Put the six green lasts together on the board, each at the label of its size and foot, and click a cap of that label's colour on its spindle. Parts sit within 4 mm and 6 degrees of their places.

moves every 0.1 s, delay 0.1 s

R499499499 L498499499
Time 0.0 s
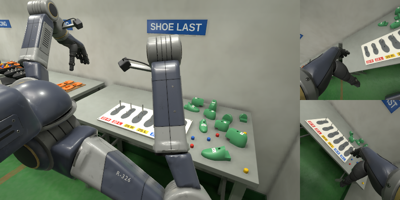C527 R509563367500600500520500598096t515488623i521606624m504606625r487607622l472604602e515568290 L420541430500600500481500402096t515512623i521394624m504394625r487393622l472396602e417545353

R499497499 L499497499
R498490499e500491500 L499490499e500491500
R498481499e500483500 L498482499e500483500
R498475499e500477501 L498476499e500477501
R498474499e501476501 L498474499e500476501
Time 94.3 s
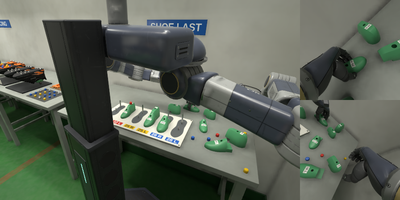C527 R610594399500600500537500593061t515509624i521585625m504584625r487585622l472587609e569540304 L570627488500600500443500418043t515484624i521426625m504427625r487429622l473428609e478569489

Lt503457484i500525493m501512496l500502500
Li499525493m501513496l500503500
L498500500t502460486i499524494m501512497
L498491499t502463487i499522494m500511497r500506498
L498479499t501466489i499520495m500510497
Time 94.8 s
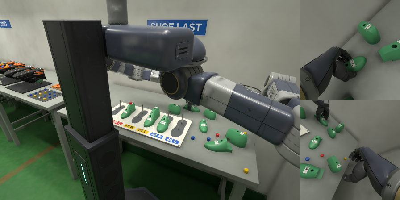C527 R610594399500600500537500593061t515509624i521585625m504584625r487585622l472587609e569540304 L570627488500600500443500418040t516481624i521425625m504427625r488429622l473430609e478569489

L499464500t500470491i499518496m500509497r500505499e503484507
L497454500500501500500t500473493i499516497m501508498r500504499e502479510
L488453496500505500500t499475494m501507498e493482513
L477458492500511500500t499476494i500515497e480487517
L463470487500518500500t499477494i500514497r500503499e466494519
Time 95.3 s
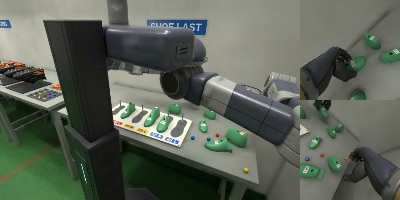C527 R610594399500600500537500593061t515509624i521585625m504584625r487585622l472587609e569540304 L566607487500600500439500421041t516482624i521425626m504427625r487429622l473431609e477561494

L451482483500522500500t499477495e453501519
L446492481500524500500t500474494i500515497e447505515
L445497480499525500500t501470492i500516496m500508498e443507510
L445499479499525501500t501469492i499517496r501504499e441503507
L445500479500525501500i499517496e439500503
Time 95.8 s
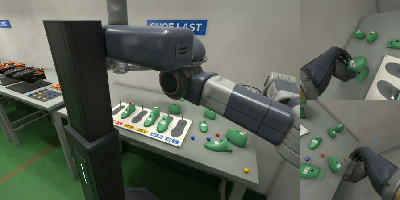C527 R610594399500600500537500593061t515509624i521585625m504584625r487585622l472587609e569540304 L540599477501600500412501453041t515483624i522426625m504427625r487428621l473431609e451562502

L444500479500525500500t501469491m500509498e437499496
L444500479499525500500e435496491
L445500479499526501500e436491487
L445501479499526501500t501470492e436484482
L445501480499525500500
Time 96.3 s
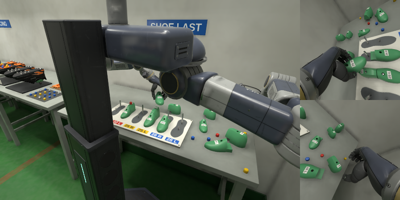C527 R610594399500600500537500593061t515509624i521585625m504584625r487585622l472587609e569541304 L511599465500600500400500499041t515482624i521426625m504427626r488428621l473431609e417560498

L445501480499525500500t501472493i500516497m501508498
L446505480500524500500
L451511482500522500500t501473494i500515497r500503500
L465522488499514500500t501474494
L480531495499507500500t501475494i499514497m500507498
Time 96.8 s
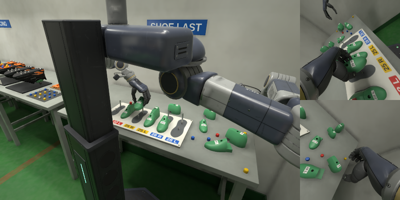C527 R610594399500600500537500593061t515509624i521585625m504584625r487585622l472587609e569540304 L485602455500600501408500539041t515482624i522426626m504427626r488428621l473431609e386550478

L493531501t501476494
L500524504i499513497
L501516504i499514497r500504499
L501509503t501474494i499515497
L500504501m501508497
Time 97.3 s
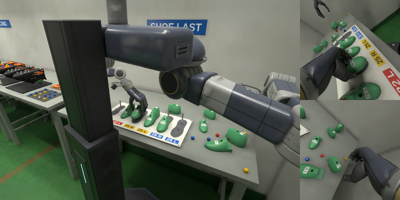C527 R610594399500600500537500593061t515509624i521585625m504584625r487585622l472587609e569540304 L481616455500600499410501544041t515482624i521426626m504427626r488429622l473431609e382554472

Lt502473493
L499500500
hold
Lt501472493i500516497
hold
hold
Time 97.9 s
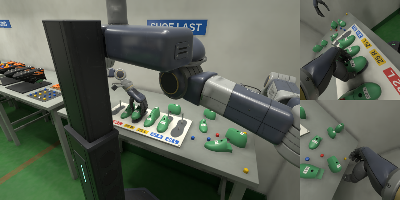C527 R610594399500600500537500593061t515509624i521585625m504584625r487585622l472587609e569540304 L481617455500600500410500544041t515482624i522426626m504427626r488429622l473431609e383554472

hold
hold
L500500499
hold
Lt501473493i499515496
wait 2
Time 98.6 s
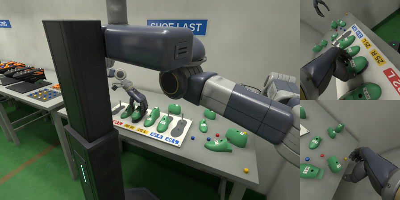C527 R610594399500600500537500593061t515509624i521585625m504584625r487585622l472587609e569540304 L481617455500600500410500544041t515482624i522426626m504427626r488429622l473431609e383555472

hold
L499500500t502470492i499517496
L499501501500499501500m500509497
L499503500
L499504499500500500500
L499505499
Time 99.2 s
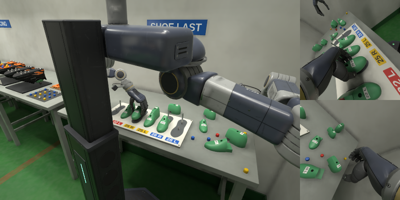C527 R610594399500600500537500593061t515509624i521585625m504584625r487585622l472587609e569540304 L481618455499600500410500543041t515482624i521426625m504427625r488429622l473431609e383555473

L499505500
L499504500
L499504500
L499505500
L499505499
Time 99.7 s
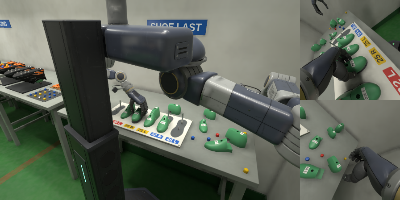C527 R610594399500600500537500593061t515509624i521585625m504584625r487585622l472587609e569540304 L481621455500600500410500544041t515482624i521426625m504427625r488429621l473431609e383556472

L499504499
L499504500
L499504500
L499503499
hold
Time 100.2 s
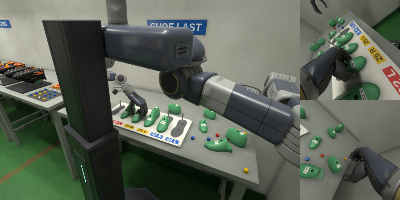C527 R610594399500600500537500593061t515509624i521585625m504584625r487585622l472587609e569540304 L481624455500600500410500544041t515482624i521426625m504427625r488429621l473431609e383557472

hold
R499500511500505500500t500499500i500501500m500502500r501501500l500502500 Lt501478495i500512497m500506498r500502500
R499502524500511499500 L499499500t500492499i500504499m500502499r500501500
R498503536501518499500m500501500e525506523 Lt500501500i500499500m500499500r500499500l500499500
R498503544502524499500e531517534 L499497500t500502500i500498500m500498500r500498500l500497500
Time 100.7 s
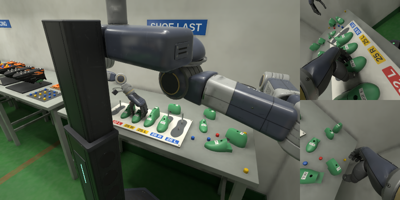C527 R610594404500600500544500590062t515508624i521585625m504586625r488586622l472589609e573539308 L481624455500600500410500544042t515483624i521425625m504426625r488429622l473431609e383557472

R499503549503528499500e536517546 L499490499t500503500i500497500m500497500r500496500l500496500
R499503551504530499500e536515554 L499482499t500504500i500496500m500496500r500495500l500495500
R498503551504530499500e533515564 L499470500t500508500i500492500m500491500r500488500l500485500
R498503551504530500500e528512571 L499461500t500506500r500490500
R499503551504530500500 L499462499t500503500l500491500
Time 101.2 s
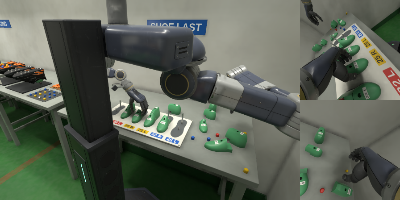C527 R609597431502600504582496557063t515508624i521585625m504586625r488586622l472589609e590547334 L481616455500600500410500544053t515488625i521420625m504421625r488422622l472423609e383554473

R499504551504530500500 L499468499l500497500
R498504551504529501500 L499477499
R498504551504529501500e495502576 L499485499
R498504551504529501500 L500492499t500499500
R498504550504529501500 L500497499
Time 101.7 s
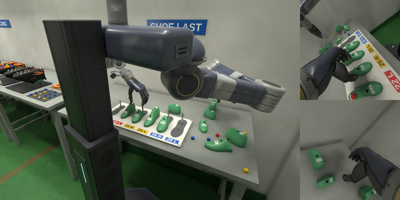C527 R608599459504600509600496504063t515508624i521585625m504586625r488586622l472589609e594552376 L481601455500600500410500544061t515492625i521416625m504416625r487415622l472413609e382547474

R497508546504526502500 L499499499
R498511542504523501500
R499514533503519501500
R499517523503512501500
R500516514502505500500
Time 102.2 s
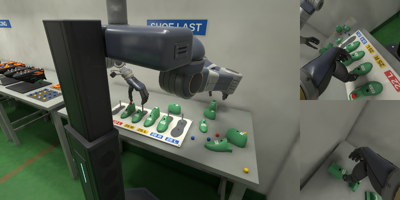C527 R607604484506599512591500458063t515508624i521585625m504586625r488586622l472589609e577552410 L481600455500600499410500544060t515491625i521416625m504416625r487415622l472413609e382546474

R500512505
R500507500
hold
R500500499
hold
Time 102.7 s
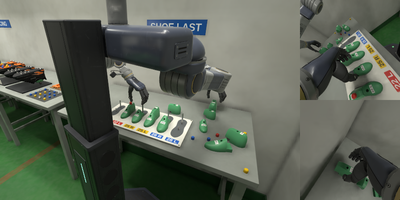C527 R607610488507599514589500454063t515508624i521585625m504586625r488586622l472589609e572554415 L481600455500600500410500544060t515491625i521416625m504416625r487415622l472413609e382546474

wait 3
R501500498
R502500497 L501499498
hold
R500499497
hold
